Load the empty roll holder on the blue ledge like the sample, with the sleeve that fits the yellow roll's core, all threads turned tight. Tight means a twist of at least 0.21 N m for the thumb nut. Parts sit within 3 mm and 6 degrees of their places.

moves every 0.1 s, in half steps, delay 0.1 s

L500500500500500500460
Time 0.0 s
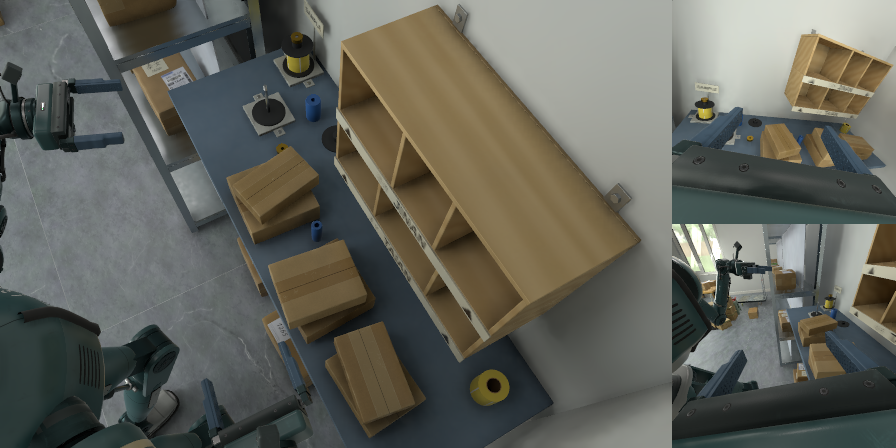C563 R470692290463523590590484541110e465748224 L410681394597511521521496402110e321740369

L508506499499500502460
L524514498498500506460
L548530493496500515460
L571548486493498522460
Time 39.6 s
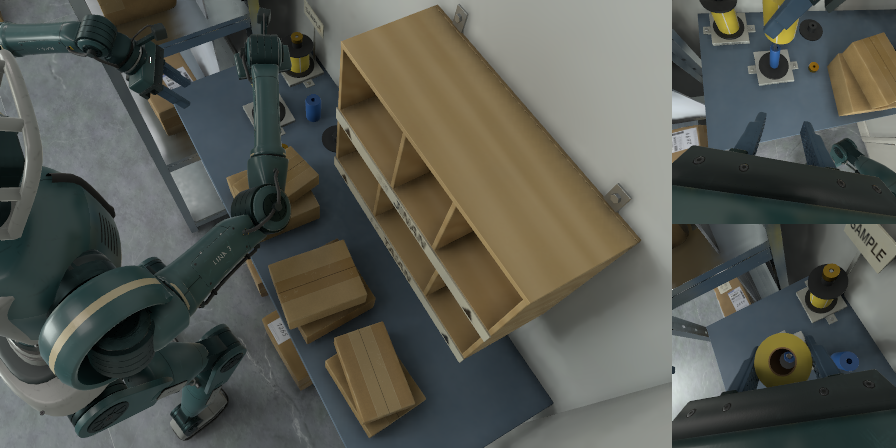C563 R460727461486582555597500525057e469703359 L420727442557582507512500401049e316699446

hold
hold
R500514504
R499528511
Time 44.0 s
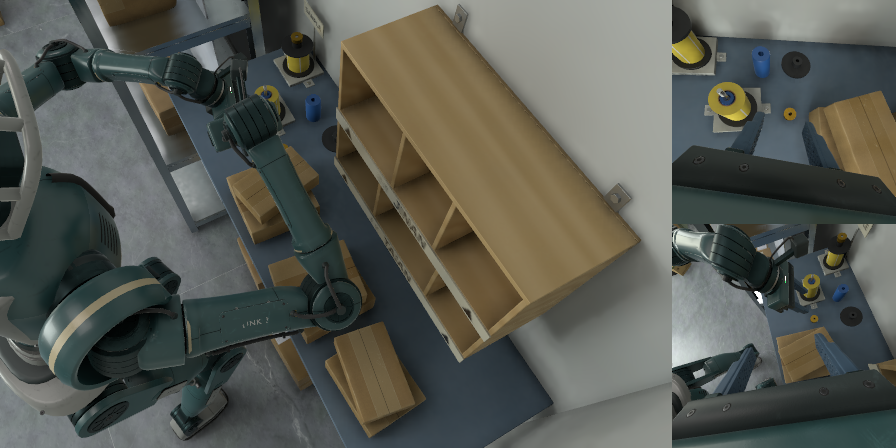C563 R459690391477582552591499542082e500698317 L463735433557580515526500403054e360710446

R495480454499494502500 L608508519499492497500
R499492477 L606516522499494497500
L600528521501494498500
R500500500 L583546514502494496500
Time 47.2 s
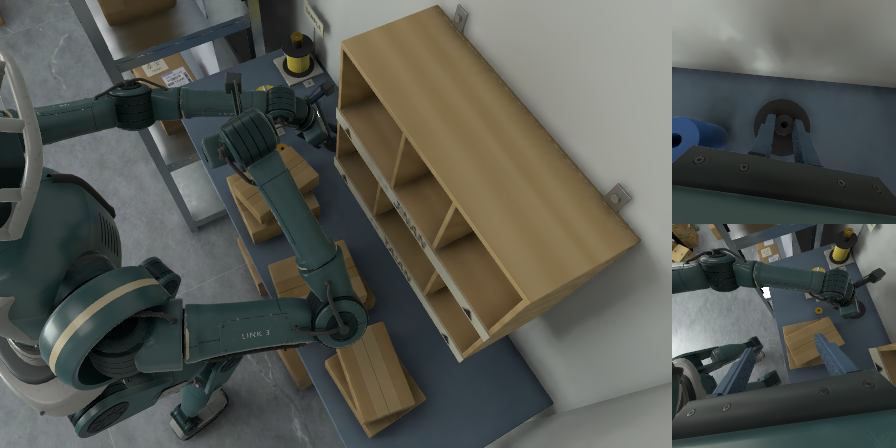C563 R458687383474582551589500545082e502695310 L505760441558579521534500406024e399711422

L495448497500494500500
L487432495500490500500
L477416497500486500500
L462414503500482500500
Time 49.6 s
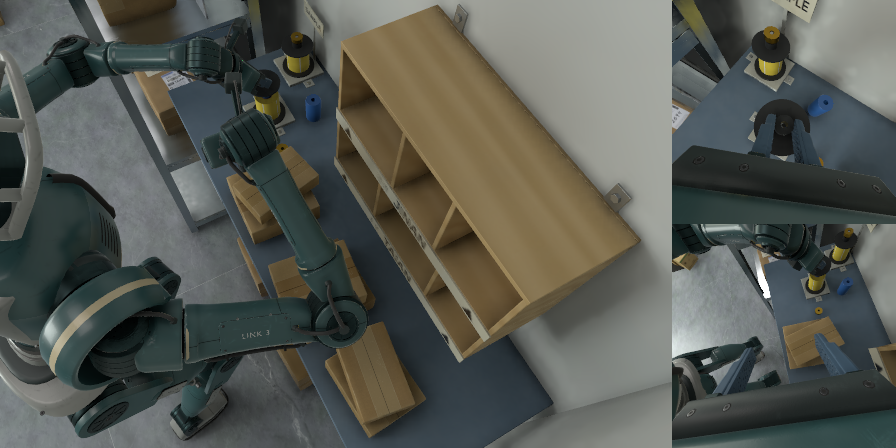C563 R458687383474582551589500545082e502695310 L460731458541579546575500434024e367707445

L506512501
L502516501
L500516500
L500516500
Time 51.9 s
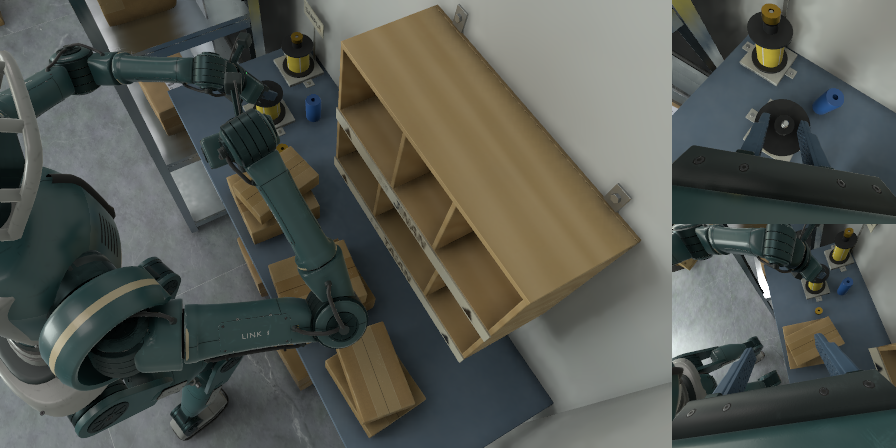C563 R458687382474582551589500545082e502695310 L461741458540579547576500434040e366711444

L482476479500508500503
L469476461500518500500
L461492445500528500500
L462508439499534502500
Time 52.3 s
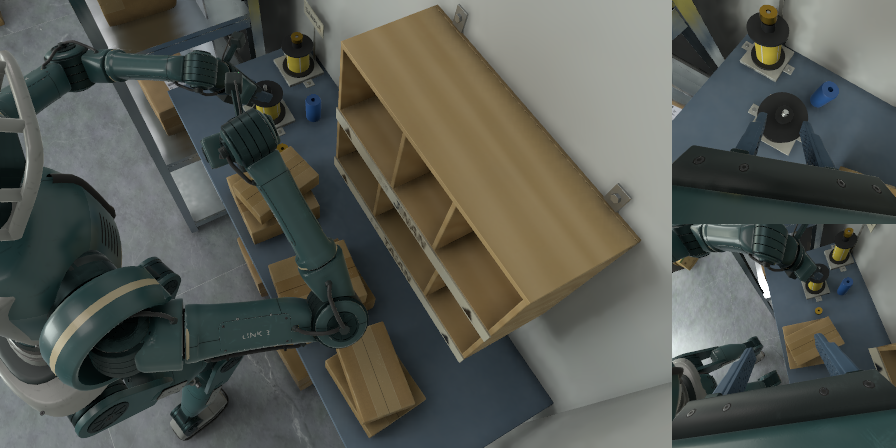C563 R458687382474582551589500545082e502695310 L457737454543579544571500430047e363710445

L472520438499536502500
L485528438498538504500
L504532441498538504500
L524534447498538504500
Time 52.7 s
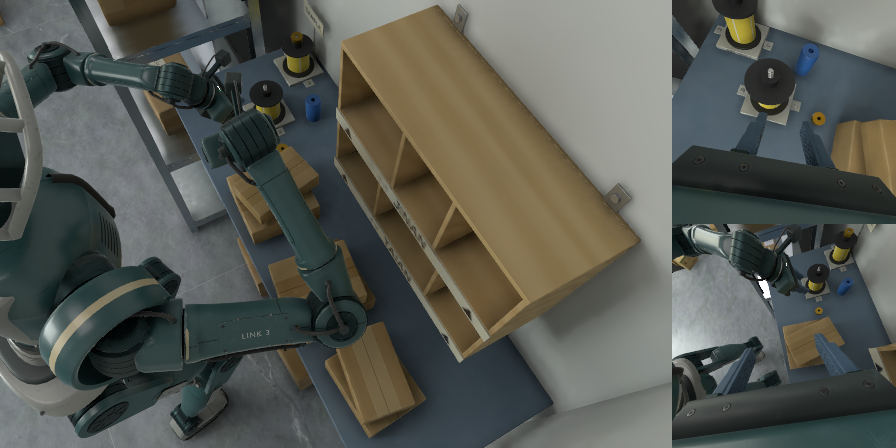C563 R458687382474582551589500545082e502695310 L451741439552580530548501412047e353713446

L539536455499538502500
L551534468499538502500
L548528478496534503500
L537518490497528501500
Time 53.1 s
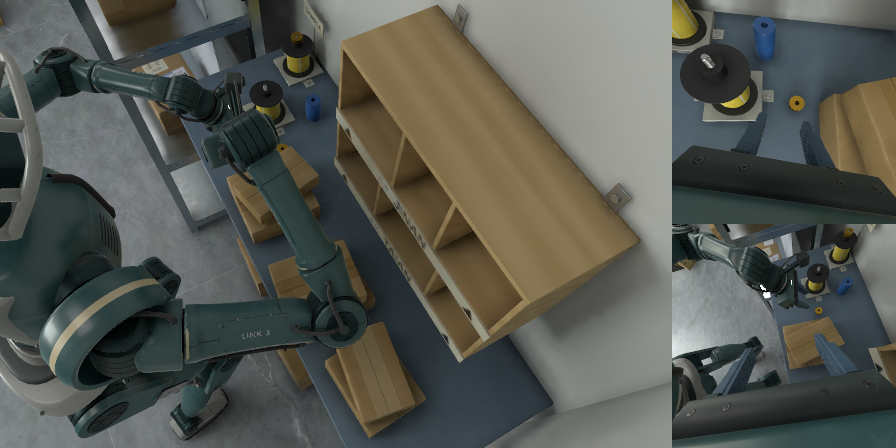C563 R458687382474582551589500545082e502695310 L459748431556581516525501403047e357714445

L523512499500520500500
L513506500500510500500
hold
hold
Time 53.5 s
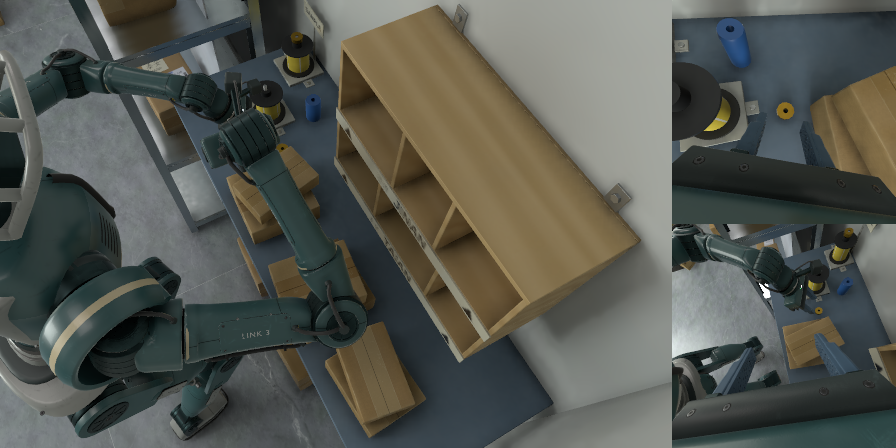C563 R458687383474582551589500545082e502695310 L465751430557582506510500401047e361714444

L499500502500500500500
hold
hold
hold
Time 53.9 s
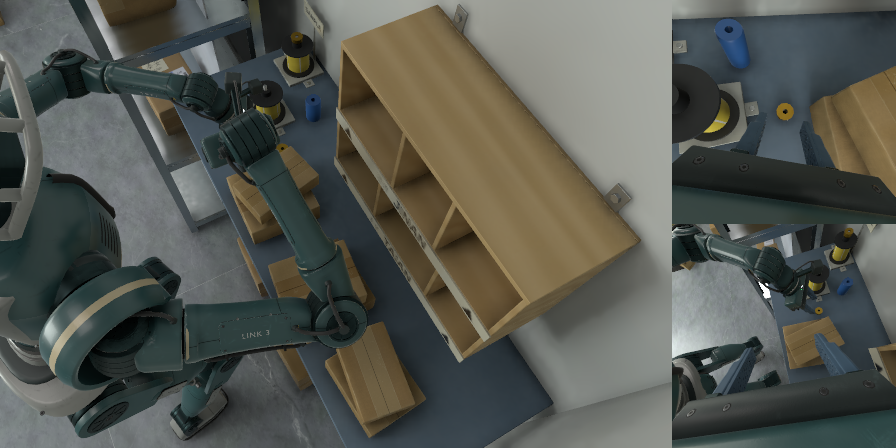C563 R458687383474582551589500545082e502695310 L465751430557582506510500401047e361714444

L509512500
L518526500
L523538499
L526538498500500500495
L522532501
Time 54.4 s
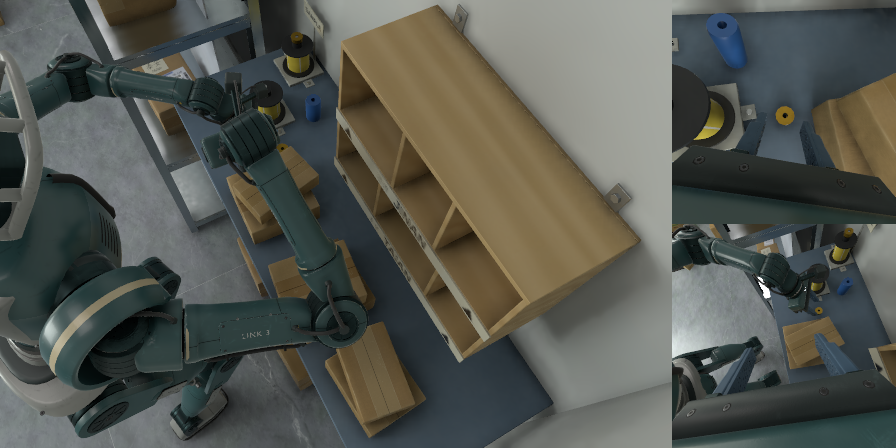C563 R458687383474582551589500545082e502695310 L468756430557582506510500401047e363716442

L516524499
L509514500
hold
hold
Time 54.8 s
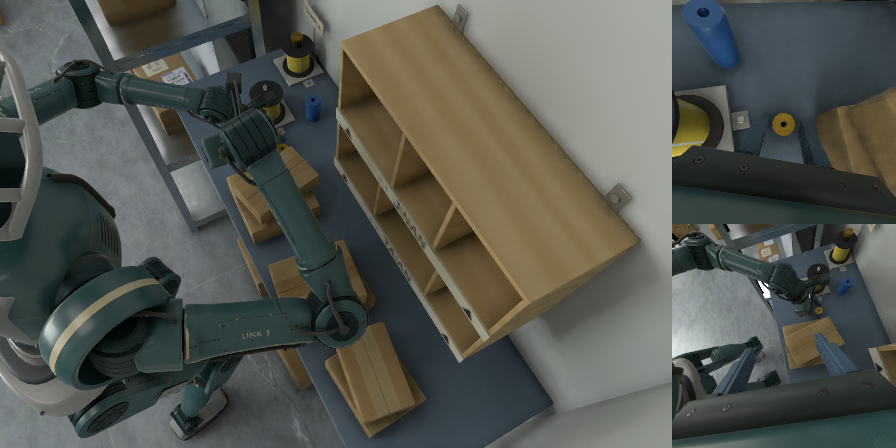C563 R458687383474582551589500545082e502695310 L471761430557582506510500401042e366718440

L499498502500500500460
L499498502500500500460
L500500500500500500461
hold
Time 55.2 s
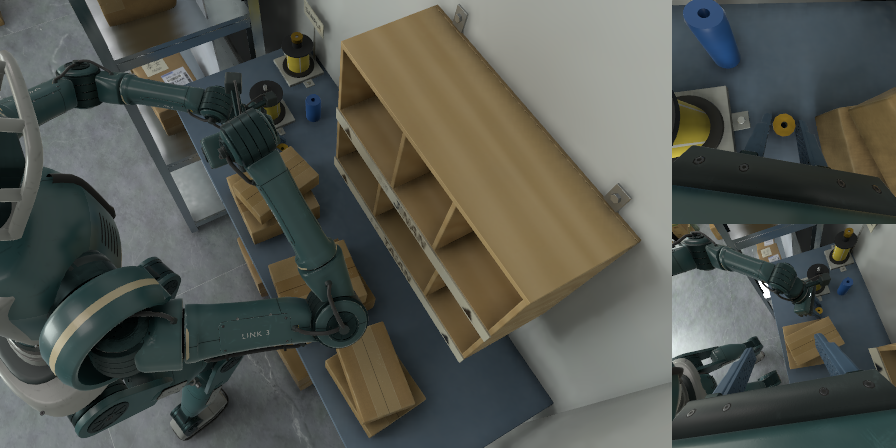C563 R458687383474582551589500545082e502695310 L471761430557582506510500401030e366718440

hold
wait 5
L500486500
L502468501500496500500
L506448510500484500500
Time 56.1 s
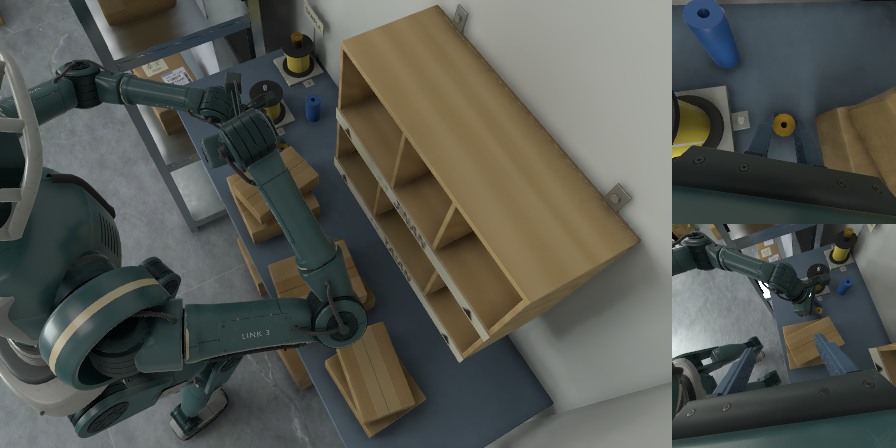C563 R458687383474582551589500545082e502695310 L471759430557582506511500401029e367717441

L509442516500472500500
L510444523500464500500
L509448525500462500500
L503450529500462500500
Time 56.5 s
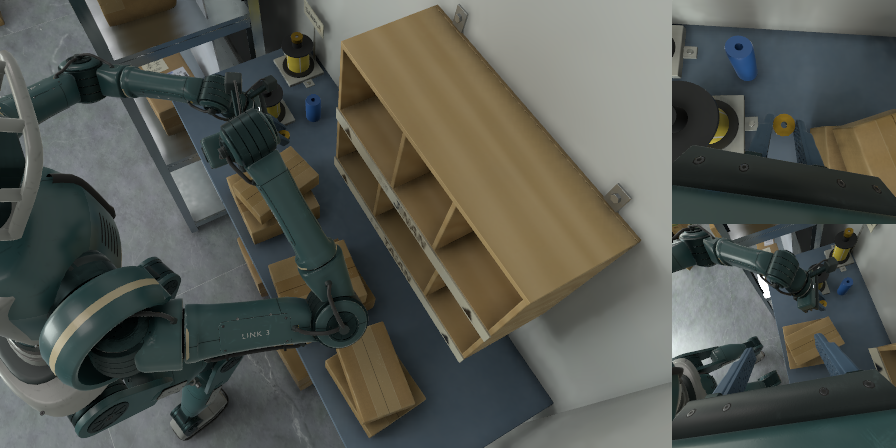C563 R458687383474582551589500545082e502695310 L473748434554582518531500405029e372713441

L497450532500460500500
L488448536500460500500
L480448542500462500500
L473450547500462500500
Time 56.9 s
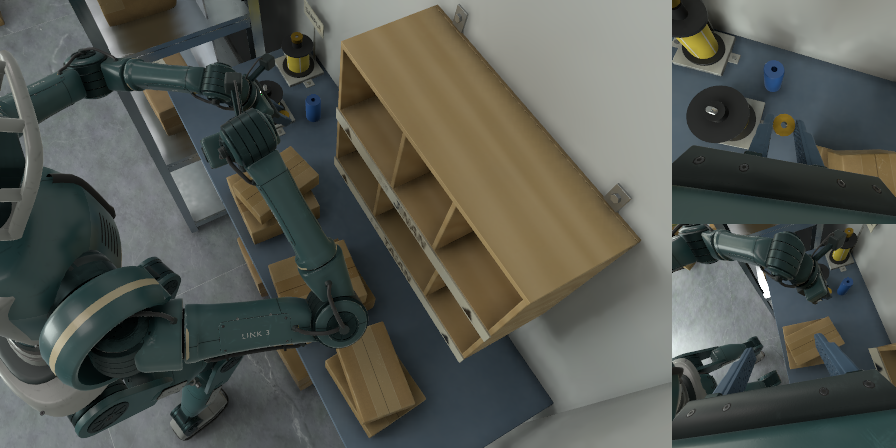C563 R458687383474582551589500545082e502695310 L472737441548582532557500418029e375709441

L468458551501462503500
L464472556502460501500
L462492555500462500500
L469506547500470500500
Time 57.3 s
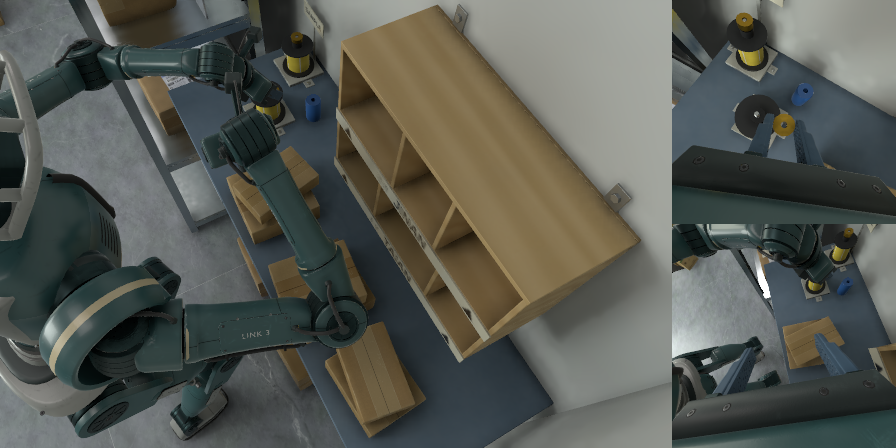C563 R458687382474582551589500545082e502695310 L466730450538582543575500434029e375705443

L478512533500480500500
L489512517500488500500
L494506508
L499502502502498501500
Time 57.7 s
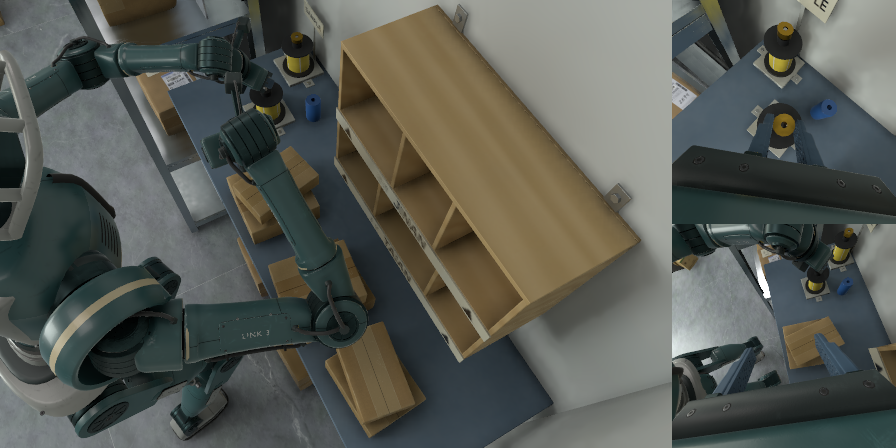C563 R458687383474582551589500545082e502695310 L461731458530582549585500448029e373706443

L500500500
hold
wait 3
L502502501
L504504502
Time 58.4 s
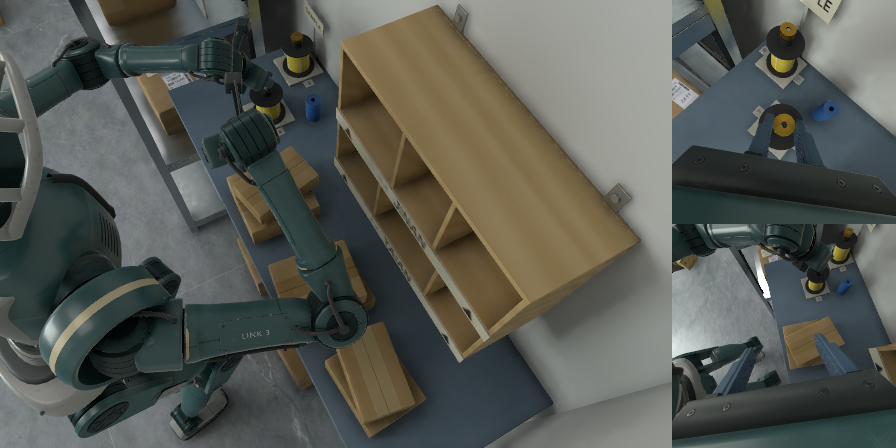C563 R458687383474582551589500545082e502695310 L461732458530582550586500448029e373706443

L503510499
L501516498
L501518498
L500516500
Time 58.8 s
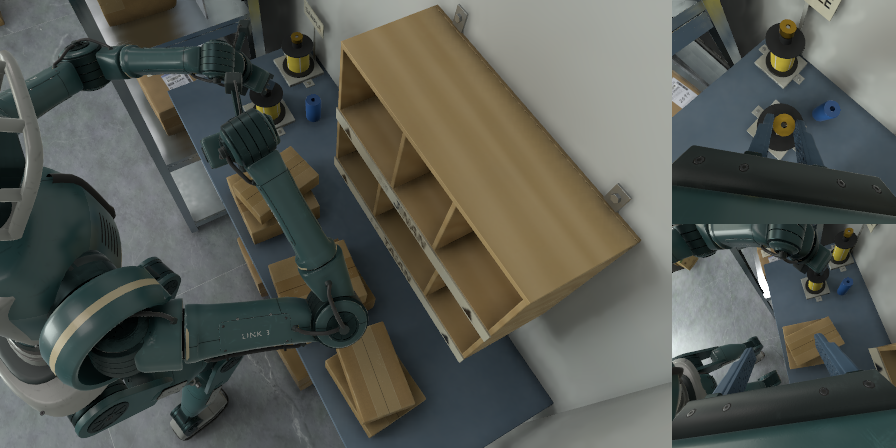C563 R458687383474582551589500545082e502695310 L461733458530582550586500448029e373707443

L500510500
hold
hold
L500504500497500501515
hold
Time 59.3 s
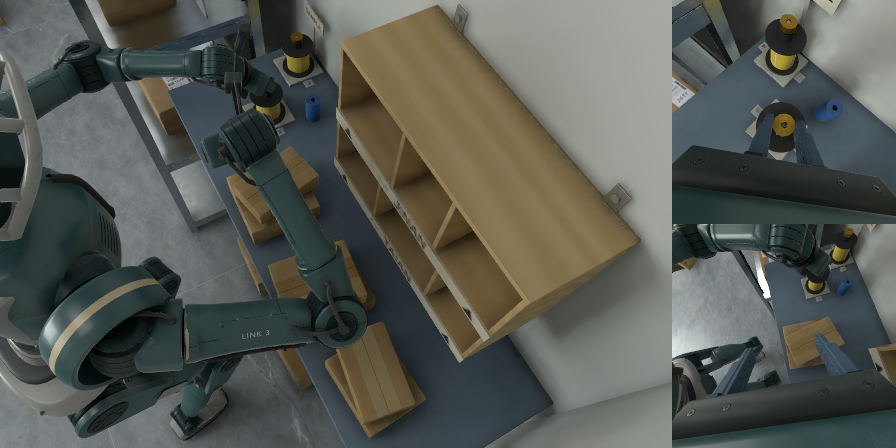C563 R458687382474582551589500545082e502695310 L461735458530582550586500448029e373708443

L500504500500500500500
hold
hold
hold
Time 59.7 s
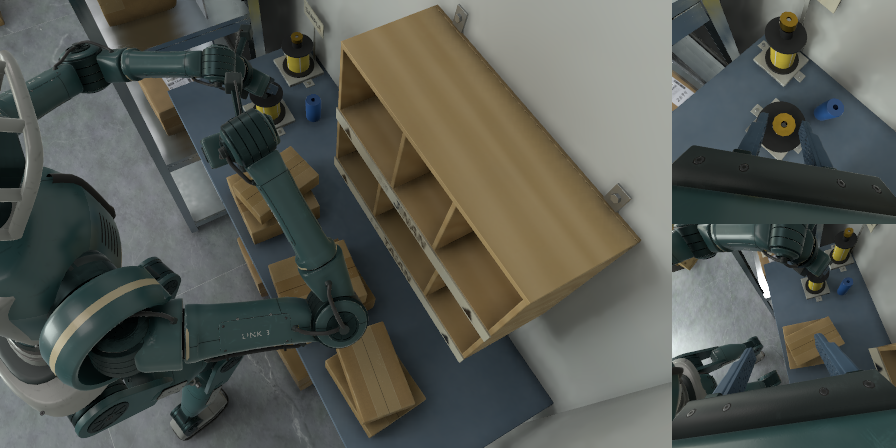C563 R458687382474582551589500545082e502695310 L461736458530582549586500448044e373708443

L500492500500500500510
L500480500497500501500
L500474500492494502500
L497482501484486505492
L498492499476480507500
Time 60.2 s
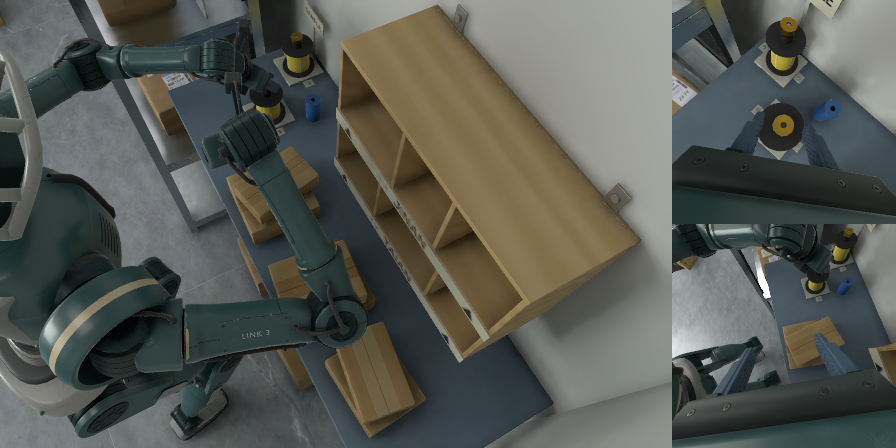C563 R458687383474582551589500545082e502695310 L461732458527584547587499451053e375705442

L498496499473478508500
L498498499473478508500
L498498499473478508500
L498498499473478508500
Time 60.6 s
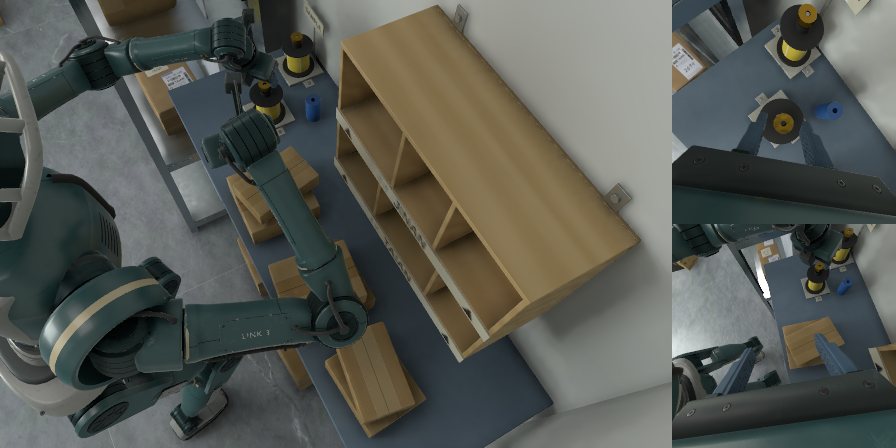C563 R458687382474582551589500545082e502695310 L461731458517592535593497464046e380703441

L499498497473478508500
L499498497473478508500
L499496497473478508500
L499498497475480509500
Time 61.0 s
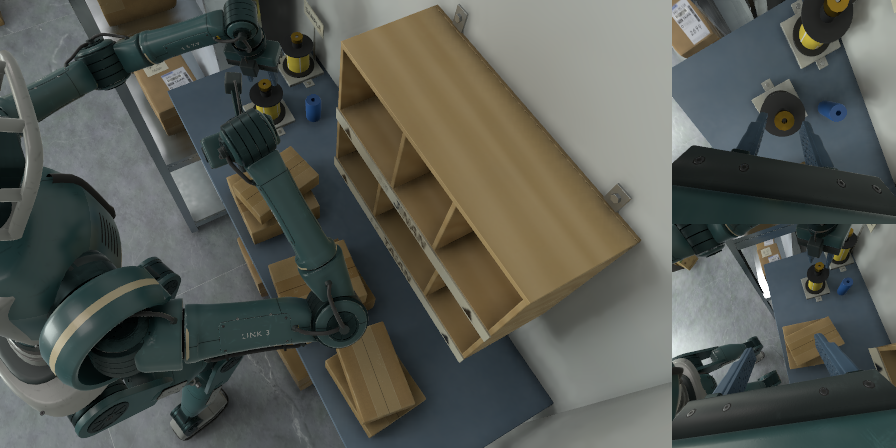C563 R458687383474582551589500545082e502695310 L460731458507598518598497480046e386700438

L499496497478482507500
L499498497484486505500
L500498500489492503500
hold
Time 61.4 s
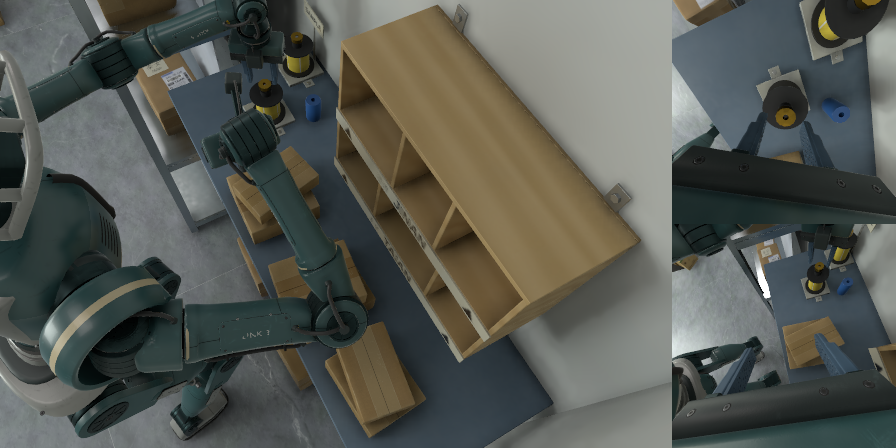C563 R458687383474582551589500545082e502695310 L460730457500600502600500493046e391696435

hold
hold
hold
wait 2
L500502500500462500492
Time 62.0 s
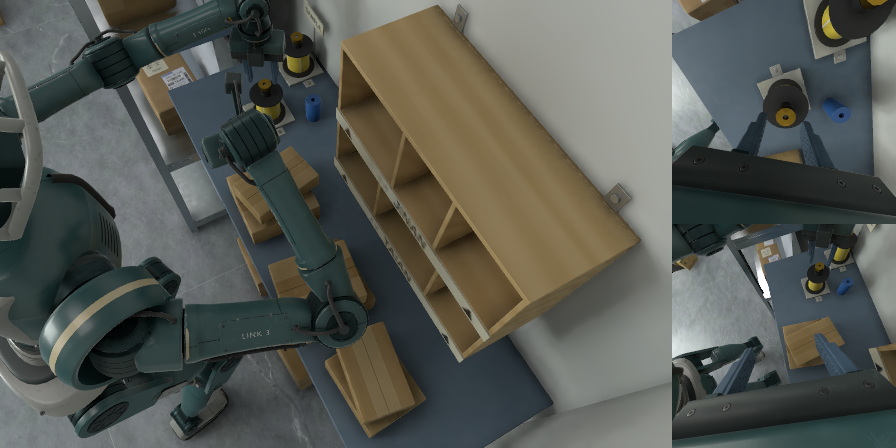C563 R458687383474582551589500545082e502695310 L460730458500600500600500495046e392695435

L500502500500424500500
L500504500500408500500
L500506500500410500500
L500510500500430500500
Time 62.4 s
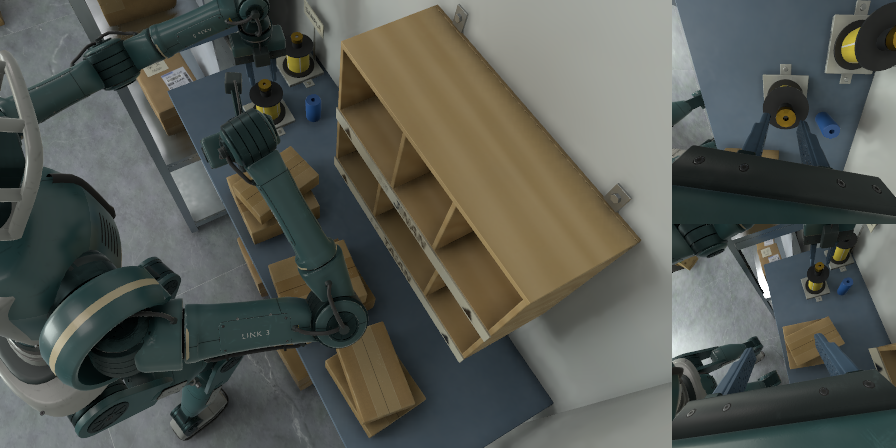C563 R458687383474582551589500545082e502695310 L460730458500600500593500537038e392696434

L502512501500452500500
L502516501500464500500
L500518500499468502500
L500518500499468502500
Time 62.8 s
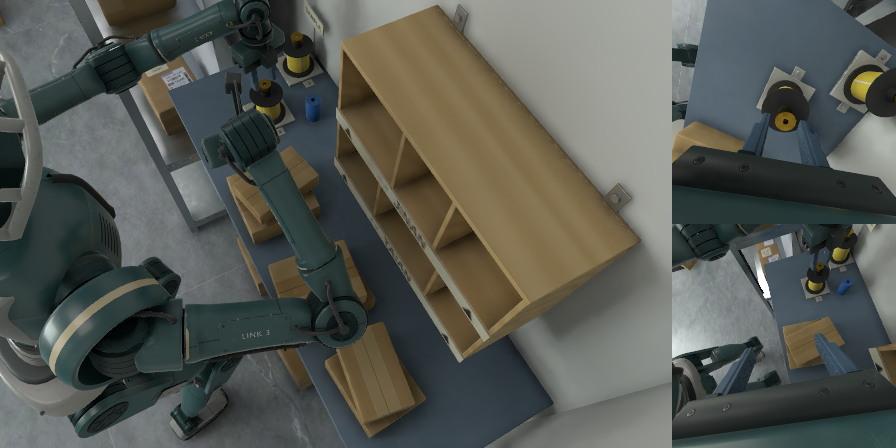C563 R458687382474582551589500545082e502695310 L461733458500600500570500571038e392698434

L502516501500470500500
L502510501501482498500
hold
hold
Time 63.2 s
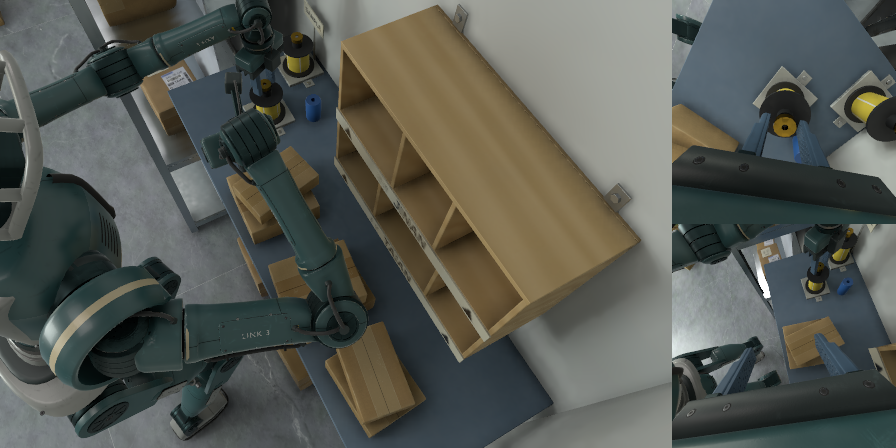C563 R458687383474582551589500545082e502695310 L461736458500600500555500583038e392700433

L500500500500500500462
hold
hold
hold
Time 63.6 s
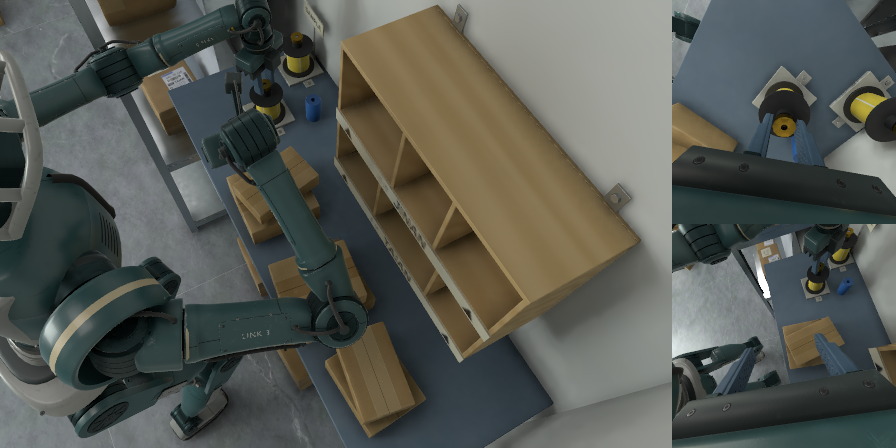C563 R458687383474582551589500545082e502695310 L461736458500600500555500584030e392700433

L498500499499508502500
L498500499499546502500
L498500499500588500500
L498500499500612500500
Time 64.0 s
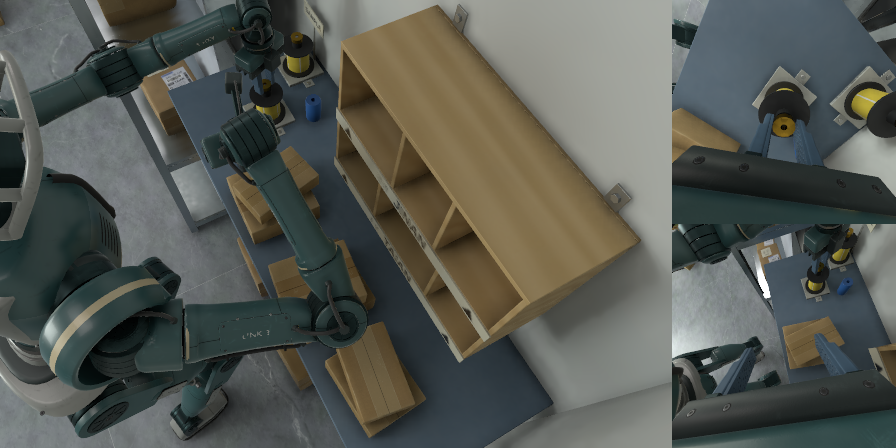C563 R458687383474582551589500545082e502695310 L461736458500600500565500576029e392699433

L498500499500616500500
L498500499500616500500
L498500499500616500500
L498500499500616500500
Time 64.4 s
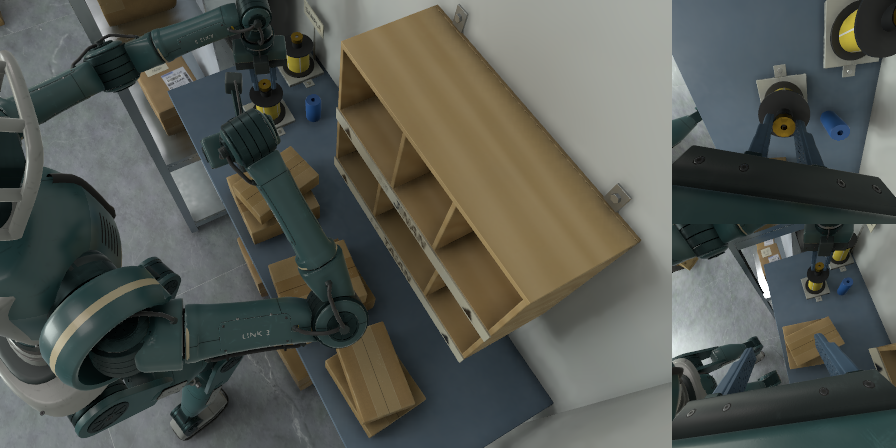C563 R458687383474582551589500545082e502695310 L461736458500600500600500495029e391697435

L498500499500618500500
L498500499500618500500
L498500499500618500500e499498502
L498498499500618500500
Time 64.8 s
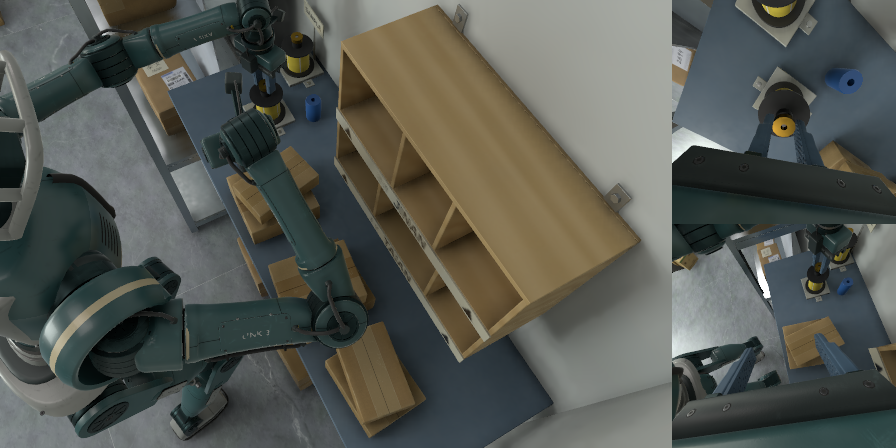C563 R458687383474582551589500545082e502695310 L461737458500600500571500429029e391695436

L498498499500616500500
L498498499500616500500
L498498499500618500500
L498498499500618500500
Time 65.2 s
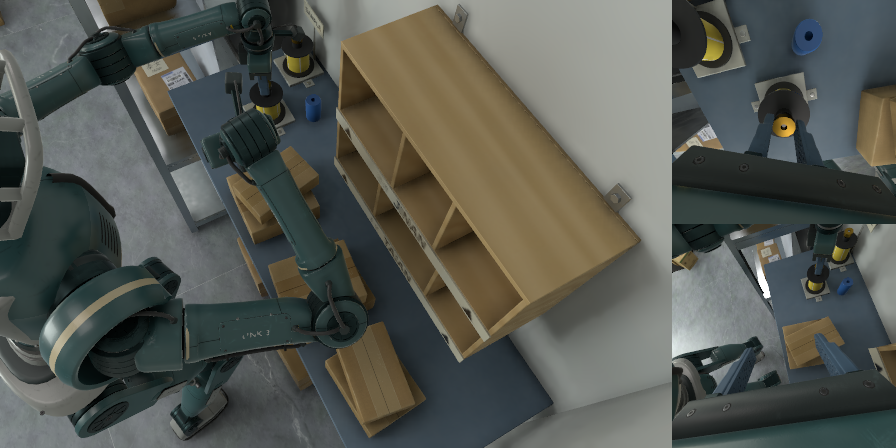C563 R458687383474582551589500545082e502695310 L461737458500600500495500400029e390694436

L498498499500618500500
L498498499500616500500
L498498499500618500500
L498498499500616500500
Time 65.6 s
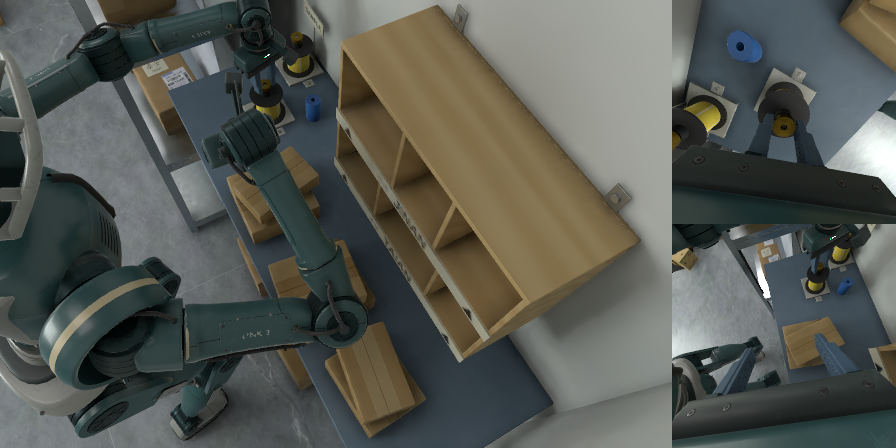C563 R458687383474582551589500545082e502695310 L461737458500600500416500446029e389692437

L498498499500616500500
L500498500500618500500e498500499
L500498500500610500500
L500498500500568500500
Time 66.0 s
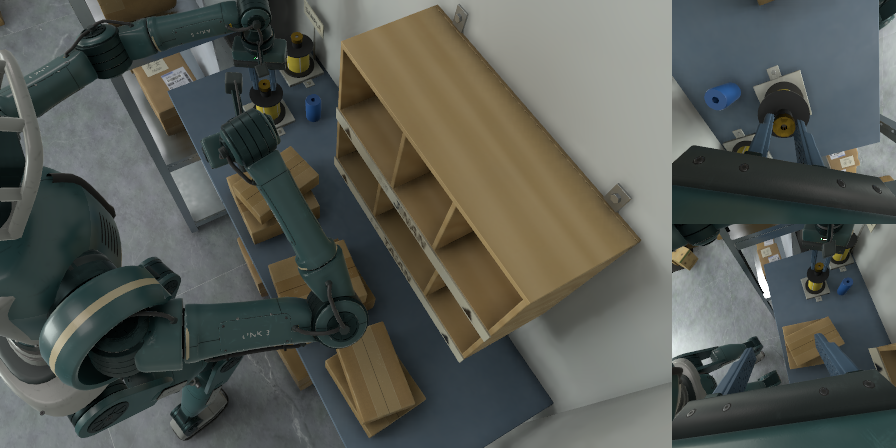C563 R458687383474582551589500545082e502695310 L461737458500600500403500526029e389691437

L500498500498528499500
hold
hold
hold
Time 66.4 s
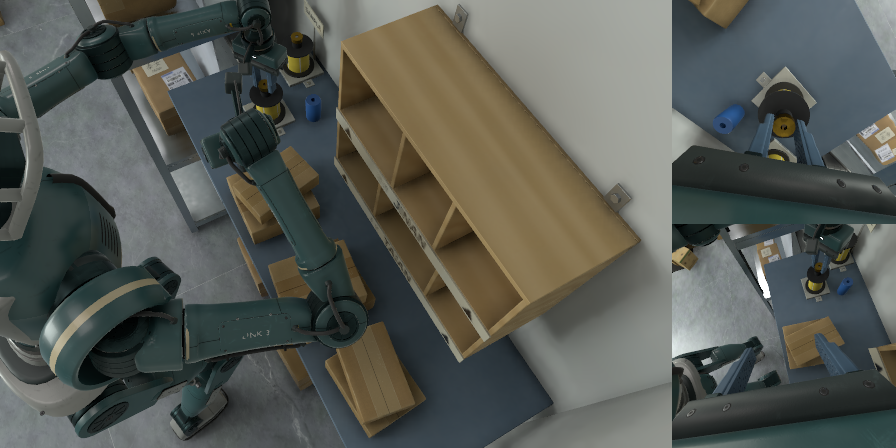C563 R458687383474582551589500545082e502695310 L461737458500600499411500546029e390691437

hold
L500496500
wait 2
L499496502501494498510
L499496502501482498500
L498498499500446500500
L499502497499410502500
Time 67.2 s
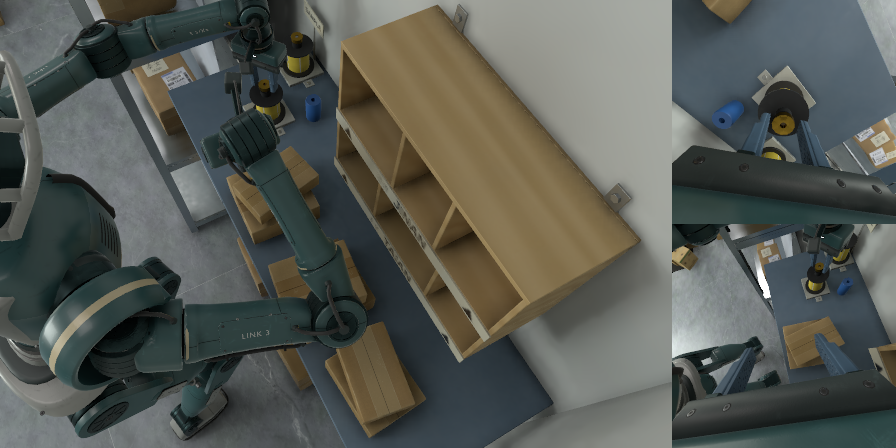C563 R458687383474582551589500545082e502695310 L461736458500600500404500529039e389691438

L501502498499392502500
L500500500500388500500
L500500500500388500500
L497500501500390500500
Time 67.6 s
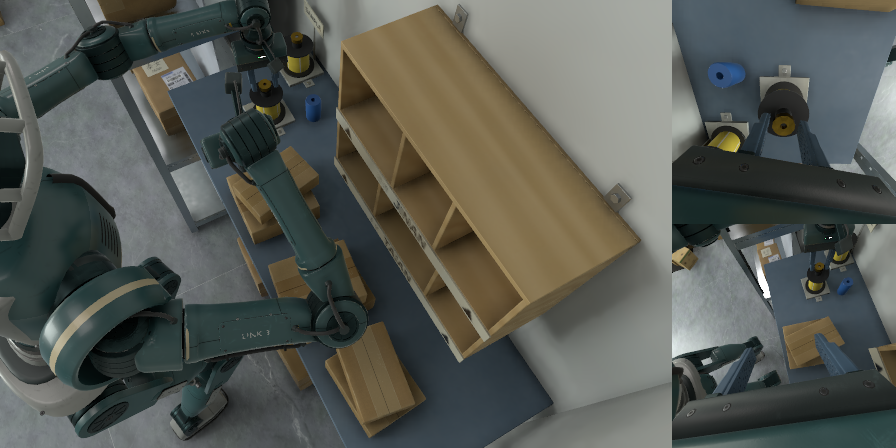C563 R458687383474582551589500545082e502695310 L461736458500600500412500452039e389691437

L500502500500388500500e502510496
L500502500500388500500
L501502498500388500500
L500500500500390500500
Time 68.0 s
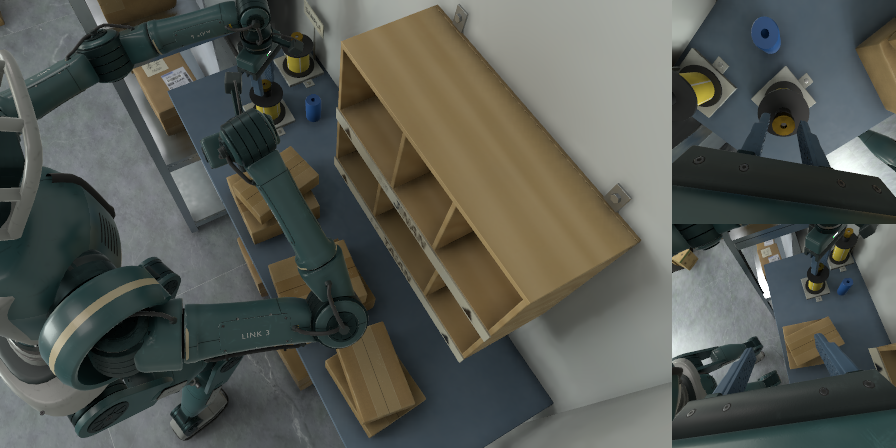C563 R458687383474582551589500545082e502694310 L461736458500600501475501403039e390693437

L498500499498390499500
L498500499500388500500e502512496
L500500500499388502500
L500500500499388502500
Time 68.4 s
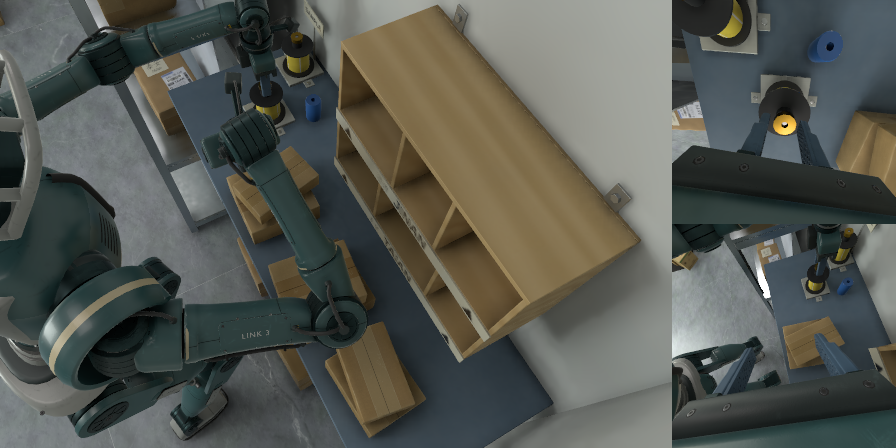C563 R458687383474582551589500545082e502695310 L460736458500600500553500415039e390695436

L500500500500390500500
L500500500500388500500
L500500500500388500500
L500502500499390502500e505512491
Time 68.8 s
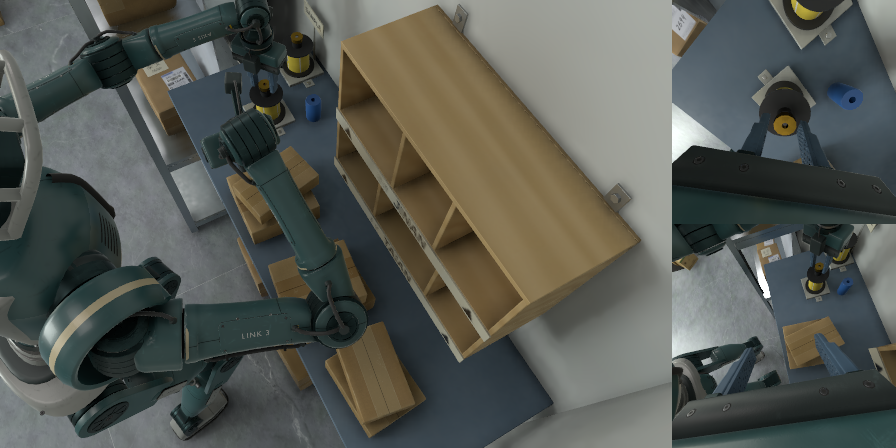C563 R458687383474582551589500545082e502695310 L460736458500600500598500479039e390696436

L499500497499388502500
L498500499499388502500
L500500500500388500500
L500502500500394500461
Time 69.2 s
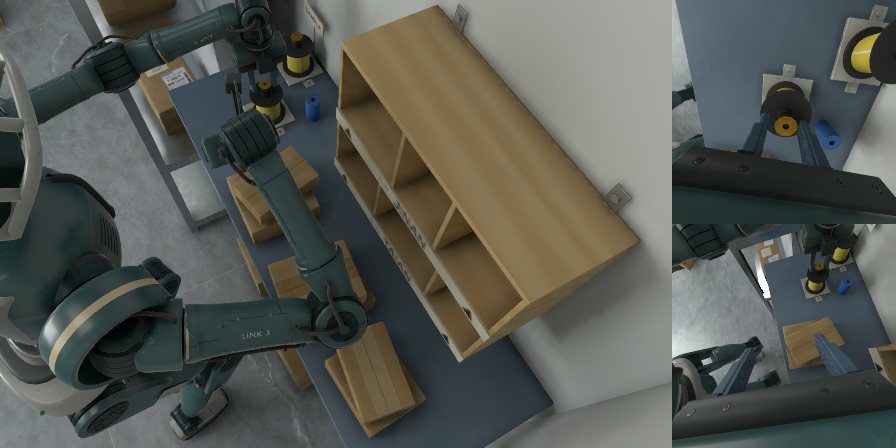C563 R458687382474582551589500545082e502695310 L460736458500600500588500548039e391698434

L501500498500428500500
L500500500500472500500
L500500500500534500500
L497500496500586500500e501498503
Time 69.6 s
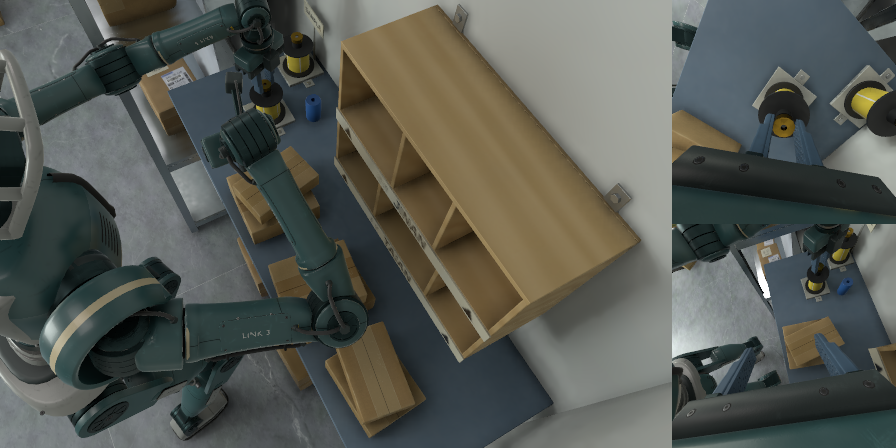C563 R458687383474582551589500545082e502695310 L461736458500600500562500578027e392699434

L497500496500612500500
L497500496500618500500
L497498496500620500500
L497498496500620500500
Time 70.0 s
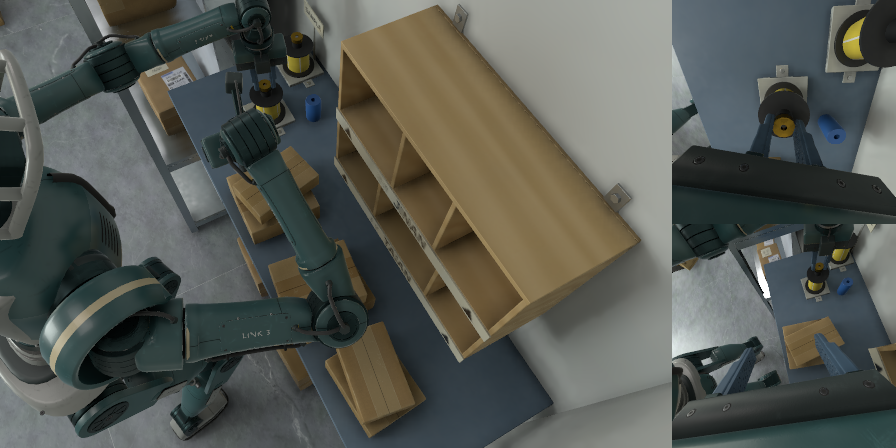C563 R458687383474582551589500545082e502695310 L461736458500600500600500502027e391697435

L496498495500618500500
L496498495500618500500
L496498495500618500500
L496498495499620502500
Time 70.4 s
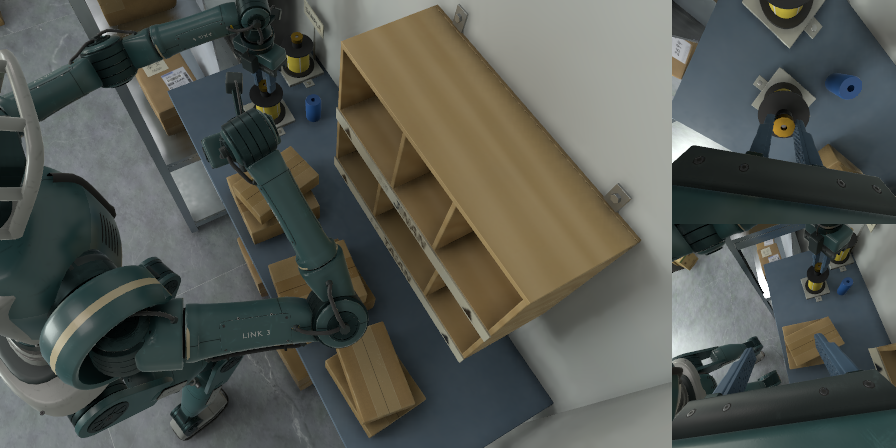C563 R458687383474582551589500545082e502695310 L461736458501600500568500427027e390695436

L495498497501618503500e500498500
L495498497502618501500
L495498497500618500500
L494498499501616503500
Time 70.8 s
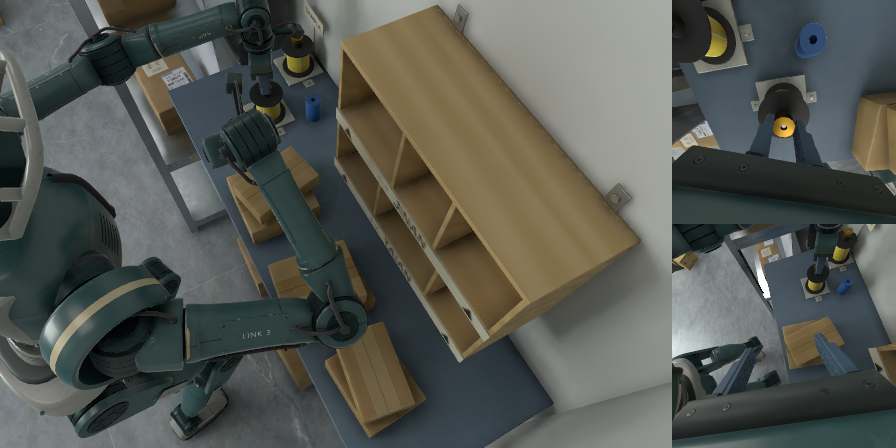C563 R458687383474582551589500545082e502695310 L461737458501600500490500400027e390694437

L494498499501616503500
L494498499502618501500
L496498500500618500500
L496498500502618501500
